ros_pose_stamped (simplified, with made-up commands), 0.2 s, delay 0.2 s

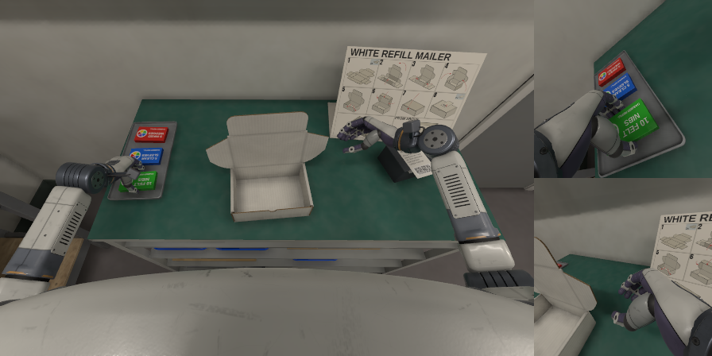R 546 -227 951, -3 71 -70, 98 14 10, 34, tips 15 23 125, 21 71 125, 4 71 125, -13 72 122, -27 74 109. L 492 426 822, 0 0 -100, -100 -9 0, 60, tips 15 -8 125, 21 -83 125, 4 -84 125, -12 -84 121, -28 -81 109. Base. Head 0 60. Camera 117 0 1485, 50 0 -87, 0 -100 0
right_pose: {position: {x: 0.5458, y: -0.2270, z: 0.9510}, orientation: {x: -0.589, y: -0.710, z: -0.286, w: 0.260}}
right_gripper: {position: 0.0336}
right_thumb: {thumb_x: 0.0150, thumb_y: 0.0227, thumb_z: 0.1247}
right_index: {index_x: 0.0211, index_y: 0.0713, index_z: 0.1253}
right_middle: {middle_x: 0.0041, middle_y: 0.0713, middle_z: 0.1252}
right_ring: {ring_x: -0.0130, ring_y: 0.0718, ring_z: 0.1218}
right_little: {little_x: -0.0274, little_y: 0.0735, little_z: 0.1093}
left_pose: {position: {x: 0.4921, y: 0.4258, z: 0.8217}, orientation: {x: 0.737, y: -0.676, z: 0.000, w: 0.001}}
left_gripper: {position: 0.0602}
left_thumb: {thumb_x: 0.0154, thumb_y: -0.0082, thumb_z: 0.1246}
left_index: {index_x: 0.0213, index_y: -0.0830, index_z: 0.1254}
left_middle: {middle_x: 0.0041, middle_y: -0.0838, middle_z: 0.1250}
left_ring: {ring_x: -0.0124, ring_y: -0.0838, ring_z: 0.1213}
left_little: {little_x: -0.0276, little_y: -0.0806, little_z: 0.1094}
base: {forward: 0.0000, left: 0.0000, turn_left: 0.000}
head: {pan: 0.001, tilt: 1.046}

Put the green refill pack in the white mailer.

right_pose: {position: {x: 0.5458, y: -0.2272, z: 0.9511}, orientation: {x: -0.589, y: -0.710, z: -0.286, w: 0.260}}
right_gripper: {position: 0.0334}
right_thumb: {thumb_x: 0.0151, thumb_y: 0.0228, thumb_z: 0.1247}
right_index: {index_x: 0.0207, index_y: 0.0717, index_z: 0.1255}
right_ring: {ring_x: -0.0130, ring_y: 0.0720, ring_z: 0.1218}
right_little: {little_x: -0.0275, little_y: 0.0737, little_z: 0.1093}
left_pose: {position: {x: 0.4716, y: 0.3794, z: 0.8610}, orientation: {x: 0.737, y: -0.676, z: 0.000, w: 0.000}}
left_gripper: {position: 0.0456}
left_thumb: {thumb_x: 0.0161, thumb_y: -0.0306, thumb_z: 0.1225}
left_index: {index_x: 0.0211, index_y: -0.0698, index_z: 0.1244}
left_middle: {middle_x: 0.0041, middle_y: -0.0768, middle_z: 0.1241}
left_ring: {ring_x: -0.0119, ring_y: -0.0806, ring_z: 0.1210}
left_little: {little_x: -0.0276, little_y: -0.0794, little_z: 0.1094}
base: {forward: 0.0000, left: -0.0001, turn_left: 0.000}
